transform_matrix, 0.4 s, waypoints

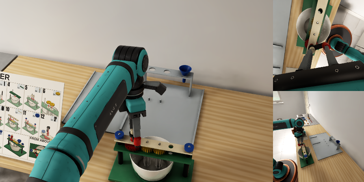R 472 -30 1065, -14 -11 -98, -80 -57 18, 38. Base. Camera -219 -282 1801, 74 26 -62, 33 -94 0
matrix: 0.580 -0.802 -0.144 0.472 -0.814 -0.571 -0.105 -0.030 0.002 0.178 -0.984 1.065; gripper: 0.038
base: 0.000 0.000 0.000

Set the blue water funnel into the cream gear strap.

matrix: 0.582 -0.800 -0.145 0.473 -0.813 -0.573 -0.103 -0.031 0.000 0.178 -0.984 1.074
